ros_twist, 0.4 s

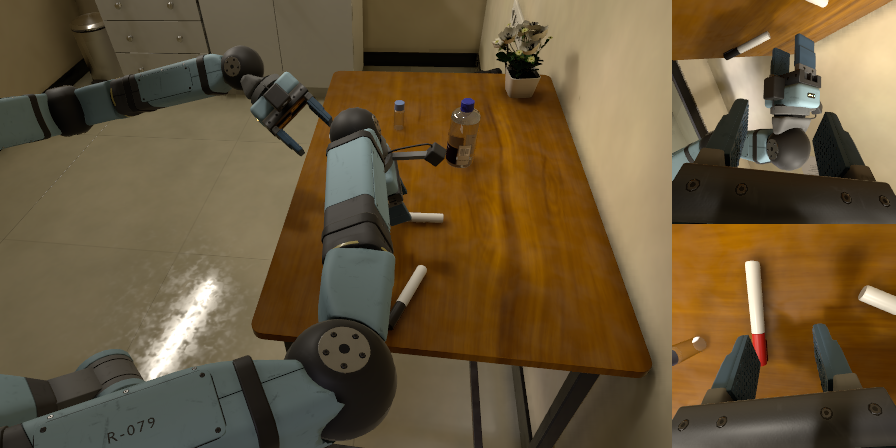R 779 -96 84, 37 -17 -91, -57 -81 -9, 52. L 716 61 179, 24 -85 -47, 88 -1 47, 63. Camera 346 -556 642, 40 60 -69, 80 -59 -5

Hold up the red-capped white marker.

right_twist: {linear: {x: 0.092, y: 0.064, z: -0.039}, angular: {x: 0.01, y: 0.32, z: -0.30}}
right_gripper: {position: 0.052}
left_twist: {linear: {x: 0.001, y: 0.011, z: 0.006}, angular: {x: -0.04, y: 0.01, z: 0.03}}
left_gripper: {position: 0.063}
